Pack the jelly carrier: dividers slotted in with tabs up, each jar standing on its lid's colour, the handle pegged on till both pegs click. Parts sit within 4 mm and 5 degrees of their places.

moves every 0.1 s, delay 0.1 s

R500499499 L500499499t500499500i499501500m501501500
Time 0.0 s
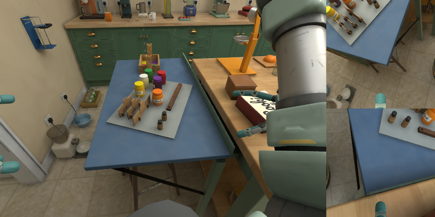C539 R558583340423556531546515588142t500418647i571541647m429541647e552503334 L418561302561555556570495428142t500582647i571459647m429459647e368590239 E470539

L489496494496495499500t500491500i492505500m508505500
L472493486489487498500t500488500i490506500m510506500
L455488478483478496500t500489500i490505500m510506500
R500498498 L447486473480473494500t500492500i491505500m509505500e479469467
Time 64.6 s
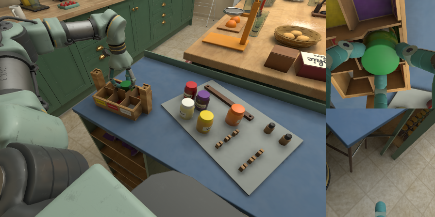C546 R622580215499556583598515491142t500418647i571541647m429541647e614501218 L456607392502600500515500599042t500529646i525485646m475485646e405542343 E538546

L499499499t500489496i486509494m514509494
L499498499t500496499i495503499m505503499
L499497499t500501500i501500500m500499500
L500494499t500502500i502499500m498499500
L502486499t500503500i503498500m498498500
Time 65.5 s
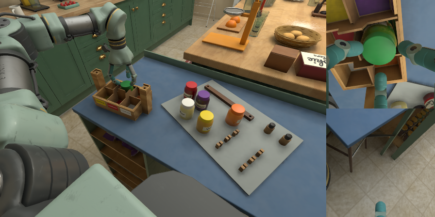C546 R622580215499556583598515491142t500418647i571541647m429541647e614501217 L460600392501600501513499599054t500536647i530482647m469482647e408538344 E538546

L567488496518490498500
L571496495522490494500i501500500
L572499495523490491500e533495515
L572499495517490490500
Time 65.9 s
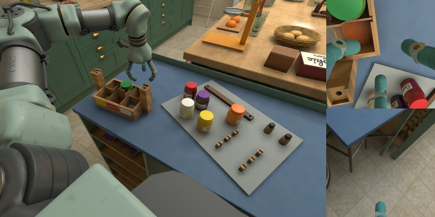C546 R622580215499556583598515491142t500418647i571541647m429541647e614501218 L479596392502598519503481598059t500538647i532481647m467481647e415536348 E538546

L572499496509489492500
L573499497499489497500
L573499498493488503500
L569502498491489507500
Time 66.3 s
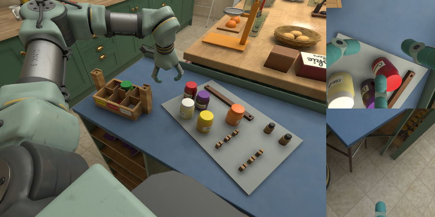C546 R622580215499556583598515491142t500418647i571541647m429541647e614501218 L504596391507594533489467594059t500538647i532481647m467481647e432534354 E538546

L560506498493490508500
L541513498497493506500
L523515498
L508512499
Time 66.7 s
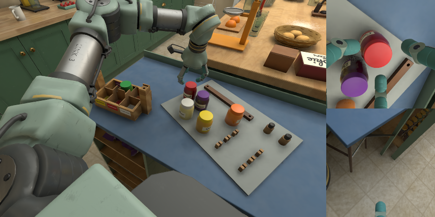C546 R621580214499556583598515491142t500418647i571541647m429541647e613501217 L525598390495597525480475595059t500538647i532481647m467481647e460532356 E538546

hold
hold
L499499500500500500500
L499499499
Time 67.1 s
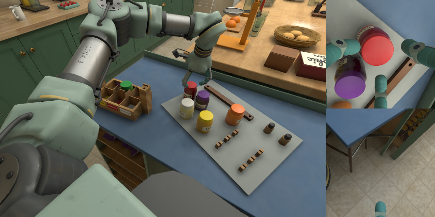C546 R621580214499556583598515491142t500418647i571541647m429541647e614501217 L528601390494597525479474594059t500538647i532481647m467481647e464534356 E538546

L499500499
L498507499
L498515500
L498520500
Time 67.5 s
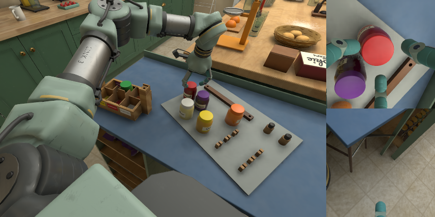C546 R621580214499556583598515491142t500418647i571541647m429541647e613501217 L528603390494597525479474594059t500538647i532481647m467481647e464535357 E538546

L499519500
L499512500
hold
hold
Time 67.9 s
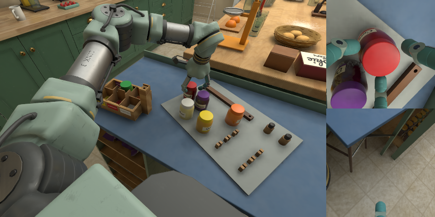C546 R622580214499556583598515491142t500418647i571541647m429541647e613501217 L528609390494597525479474594059t500538647i532481647m467481647e464538357 E538546

hold
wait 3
L498499500
hold
hold
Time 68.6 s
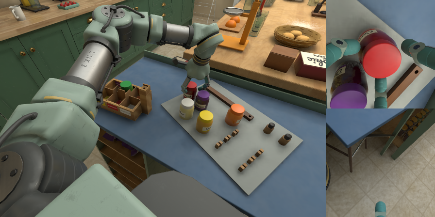C546 R621580214499556583598515491142t500418647i571541647m429541647e613501217 L527609390494597525479474594059t500538647i532481647m467481647e464538357 E538546

Lt500495500i496503500m505503500
hold
Lt500495500
Lt500495500i496502500m505503500
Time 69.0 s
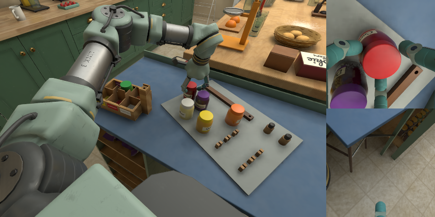C546 R621580214499556583598515491142t500418647i571541647m429541647e613501217 L527609390494597525479474594050t500533647i529484646m472484647e464538357 E538546

Lt500495500i496502500m505503500
Lt500499500i496502500
Lt500496499i496502499m504502499
Lt500490496i489506495m511506495
Lt500484494i482510492m518510491
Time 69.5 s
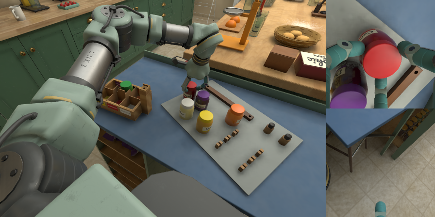C546 R622580214499556583598515491142t500418647i571541647m429541647e614501217 L527609390494597525479474594046t500532647i527485647m473485647e464538357 E538546

Lt500483494i481511492m520511491
L499492499i481511492
L499481499
L499463499m520512491
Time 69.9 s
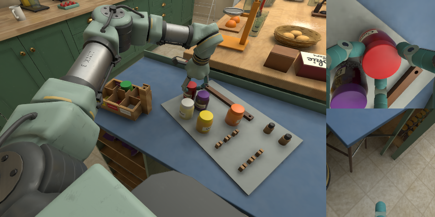C546 R621580214499556583598515491142t500418647i571541647m429541647e613501217 L527609390494597525479474594044t500530646i526485646m474485647e464538357 E538546

L498444499t500486495
L493430498
L483425496
L467432494
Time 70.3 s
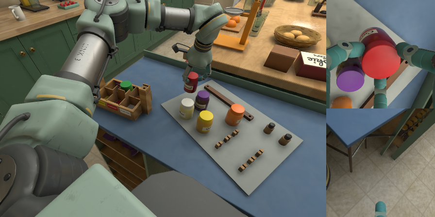C546 R621580214499556583598515491142t500418647i571541647m429541647e613501217 L527594390494597525479474594043t500529646i526485646m475485647e462529355 E538546

L450446491499500500500
L435464489
L426481488
L421492487499501500500
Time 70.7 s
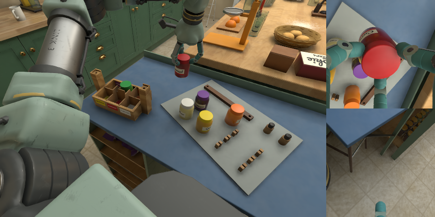C546 R621580214499556583598515491142t500418647i571541647m429541647e613501217 L510573387494597525479475594043t500529646i526485646m475485647e442518351 E538546

L421497486
L421498486
L422498486499500500500
L422499485
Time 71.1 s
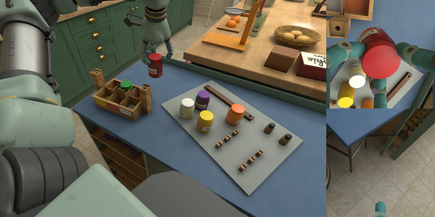C546 R622580214499556583598515491142t500418647i571541647m429541647e614501217 L483572383495597524480475595043t500529646i526485646m475485647e416523345 E538546

L422502485498501500500
L428511486
L439524489
L457533492
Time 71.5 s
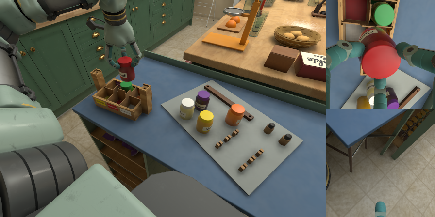C546 R622580215499556583598515491142t500418647i571541647m429541647e614501217 L460574379496597523480477595043t500529646i526485646m475485647e400532337 E538546

L475533495
L489524498
hold
hold
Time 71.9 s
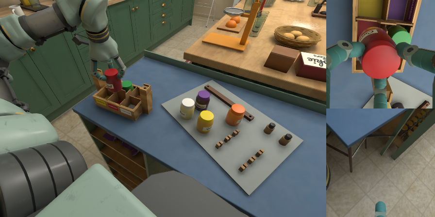C546 R622580215499557583598515491142t500418647i571541647m429541647e614501218 L448586378496597522481477595043t500529646i526485646m475485647e391545332 E538546

L500498498
hold
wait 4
L501497498
hold
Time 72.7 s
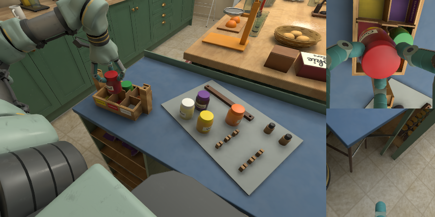C546 R622580215499556583598515491142t500418647i571541647m429541647e614501218 L448586378495597522481477595043t500529646i526485646m475485647e391545332 E538546

hold
hold
hold
L499508499499500499500
L499519500498500498500
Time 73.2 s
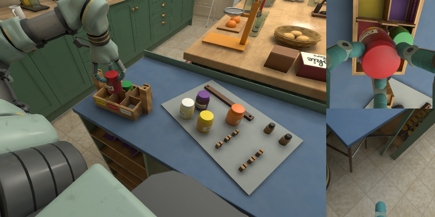C546 R622580215499556583598515491142t500418647i571541647m429541647e614501218 L449586377495597522481477595043t500529646i526485646m475485647e391545332 E538546

L499529499
L500532499499500498500
L500533498
L500534498
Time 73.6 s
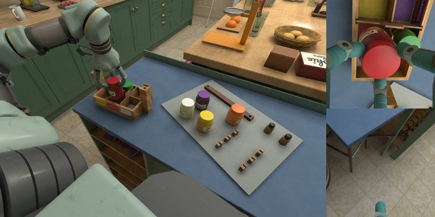C546 R622580215499556583598515491142t500418647i571541647m429541647e614501218 L449596378497598520480480596043t500529646i526485646m475485647e390549331 E538546

L500532499500500500500
L500528499
L500517499
hold
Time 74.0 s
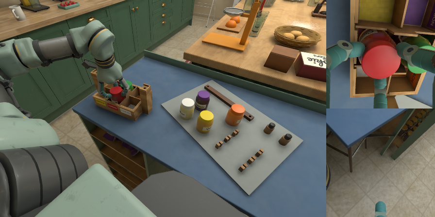C546 R622580215499556583598515491142t500418647i571541647m429541647e614501218 L449607378497598520480480596043t500529646i526485646m475485647e389551331 E538546

L500499498
hold
hold
L499499499t500490497i486509494m515510494
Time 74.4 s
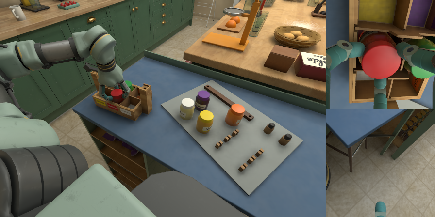C546 R622580215499556583598515491142t500418647i571541647m429541647e614501218 L449609378497598520480480596043t500529646i526485646m475485647e389551331 E538546

Lt500496499i495503498m505503498
L499497499t500501500i501500500m499500500
L499494499t500502500i502499500m498499500
L500484499t500503500i503499500m497499500
L503472498500501500500t500504500i504498500m497498500
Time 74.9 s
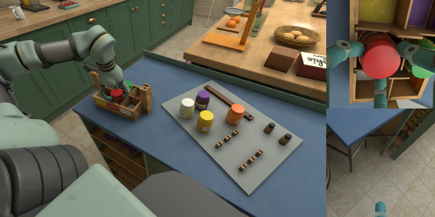C546 R622580215499556583598515491142t500418647i571541647m429541647e614501218 L449608378497598520480480596047t500531646i527484646m473484647e389551331 E538546

L512457495501503500500t500505500i504498500m495497500
L524448490503506500500t500504500m496498500
L541451484506510500500i502499500e520475518
L555462478510513499500e526474521
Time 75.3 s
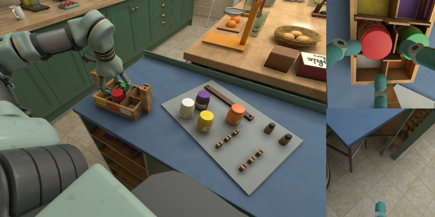C546 R622580215499556583598515491142t500418647i571541647m429541647e614501218 L452596376498598521483479596057t500536646i531482646m468481647e391548332 E538546

L566478473512516498500e532474524
L570490472514517496500e536474524
L572496471513518495500
L572499472512518494500
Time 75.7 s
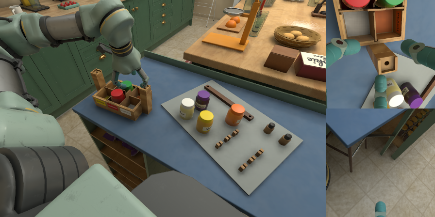C546 R622580215499556583598515491142t500418647i571541647m429541647e614501218 L472586369504594534499466594059t500537646i532481646m467481647e401538340 E538546

L572499472507518494500
L572499473502518496500
L573499473496517500500e568480524
L573500474493517503500e576480520
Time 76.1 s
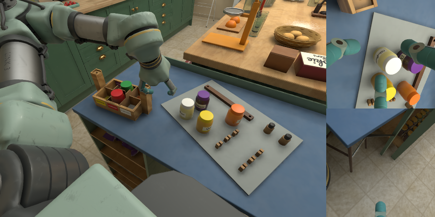C546 R622580215499556583598515491142t500418647i571541647m429541647e614501218 L501586358519590540518457588059t500537646i532481646m467481647e424529350 E538546

L573503474492517507500
L571508475492516508500
L560521478493514509500
L546533483494510508500
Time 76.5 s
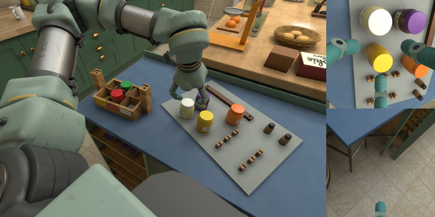C546 R622580215499556583598515491142t500418647i571541647m429541647e614501218 L523588350518594530536466587059t500537646i532481646m467481647e445525354 E538546

L527537490496506506500
L512531495498503503500
L502519498
hold
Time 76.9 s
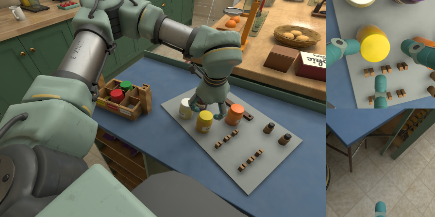C546 R621580214499556583598515491142t500418647i571541647m429541647e613501217 L535599345512597523547474585059t500537646i532481646m467481647e462529356 E538546

L498501500500500500500
hold
hold
L499507500
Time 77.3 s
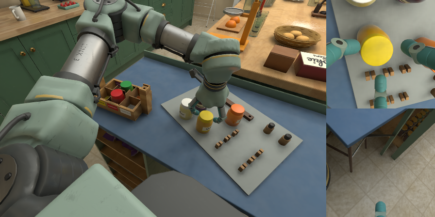C546 R622580214499556583598515491142t500418647i571541647m429541647e614501217 L535602345512597522547474584059t500537646i532481646m467481647e463531356 E538546

L499515500
L499521500
L499519500
L499512500
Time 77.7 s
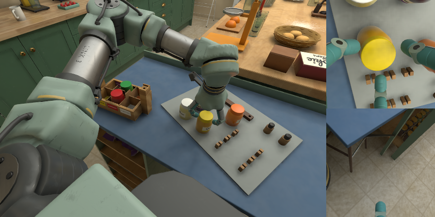C546 R622580214499556583598515491142t500418647i571541647m429541647e614501217 L535607345512597522547474584059t500537646i532481646m467481647e464535357 E538546

hold
hold
hold
hold
hold
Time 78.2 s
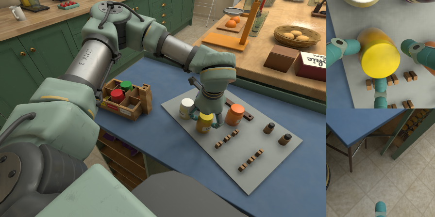C546 R622580214499556583598515491142t500418647i571541647m429541647e614501217 L535609346512597522547474584059t500537646i532481646m467481647e464536357 E538546

hold
L498499500
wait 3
Lt500496500i497502500m504503500
Lt500495500i496502500m505503500
Li496502500
Lt500495500i496502500m505503499
Lt500495500i496502500m505503500
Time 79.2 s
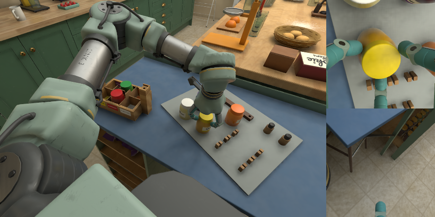C546 R622580214499556583598515491142t500418647i571541647m429541647e614501217 L535609346512597522547474584050t500533646i529483646m471484647e464536357 E538546

Lt500500501i496503500m505503500
Lt500497499i497502499m503502499
Lt500491497i490506496m510506496
L499499500t500484494i482510492m517509492
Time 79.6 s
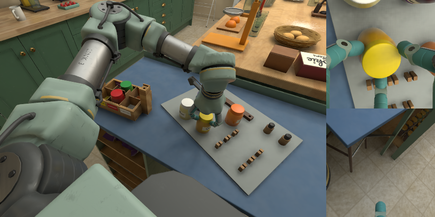C546 R622580214499556583598515491142t500418647i571541647m429541647e614501217 L535609346512597522547474584046t500532647i528484647m474485647e464536357 E538546

Lt500483493i480511491m519511491
L499497500t500484494
L499487500
L499473500
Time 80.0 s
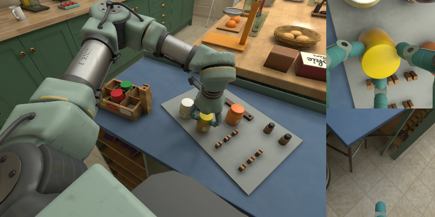C546 R622580214499556583598515491142t500418647i571541647m429541647e614501217 L535609346512597522547475585044t500529646i527484646m475485647e464536357 E538546

L498452500t500486495e494469493
L496436500
L488427503
L477427507
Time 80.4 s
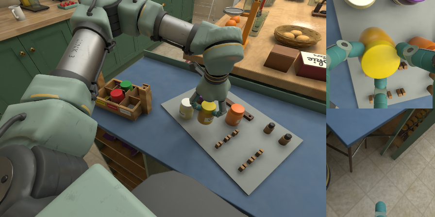C546 R621580214499556583598515491142t500418647i571541647m429541647e613501217 L534590346512597523547474584043t500529646i527484646m475485647e460523354 E538546

L459440514
L444455520500501500500
L431474525
L425487527
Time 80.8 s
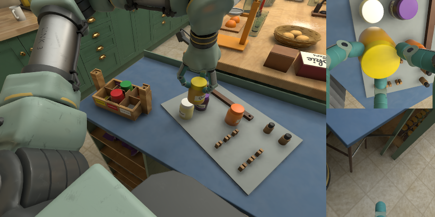C546 R621580214499556583598515491142t500418647i571541647m429541647e613501217 L521574351513597522547474584043t500529646i527484646m475485647e447517351 E538546

L424495528499500501500
L424498528
L425498527499501501500
L425498527
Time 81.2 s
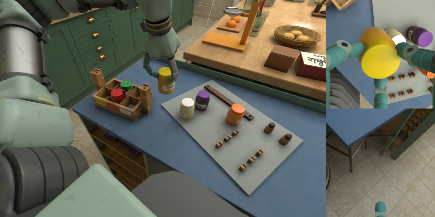C546 R622580214499556583598515491142t500418647i571541647m429541647e614501217 L496572361512597521548475584043t500529646i527484646m475485647e422522347 E538546

L425498527
L424499527
L425499527500500501500
L425499528
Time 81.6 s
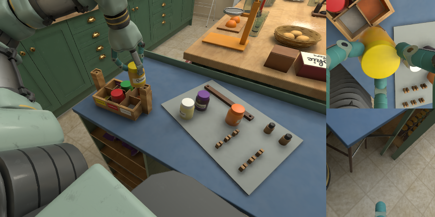C546 R622580215499556583598515491142t500418647i571541647m429541647e614501217 L470572371513597521549476584043t500529646i527484646m475485647e401533338 E538546

L425500528
L427504527500500501500
L435516523
L448528519500501501500
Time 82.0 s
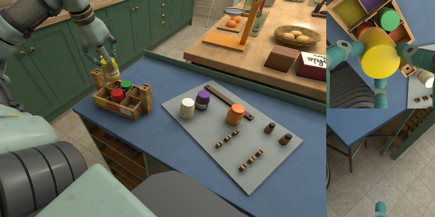C546 R622580215499556583598515491142t500418647i571541647m429541647e614501218 L442574382513597520549476584043t500529646i527484646m475485647e388549329 E538546

L466533512
L483529506
L494517501
hold
